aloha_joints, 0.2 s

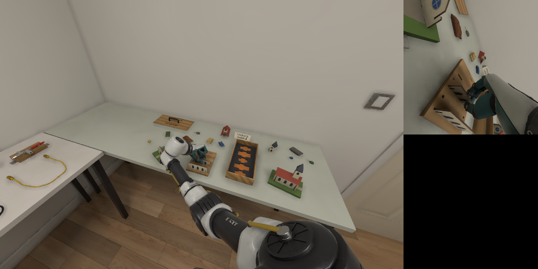R joints 38 9 58 -43 -91 43, 515 -451 43, -43 -31 -85, 51 -86 6, 1, tips 15 36 124, 23 53 125, 6 53 125, -10 41 65, -21 39 59. Torso joints 334. Base. Head -40 34. Camera 82 -61 649, 60 -53 -60, -64 -76 3
[0.665, 0.161, 1.008, -0.745, -1.581, 0.745, 0.02, 0.015, 0.036, 0.124, 0.023, 0.053, 0.125, 0.006, 0.053, 0.125, -0.010, 0.041, 0.065, -0.021, 0.039, 0.059, 0.334, 0.000, 0.000, 0.000, -0.701, 0.601]

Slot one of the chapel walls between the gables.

[0.668, 0.163, 1.021, -0.744, -1.592, 0.733, 0.00, 0.015, 0.037, 0.123, 0.023, 0.053, 0.125, 0.006, 0.052, 0.125, -0.010, 0.041, 0.065, -0.021, 0.039, 0.059, 0.334, 0.000, 0.000, 0.000, -0.700, 0.601]
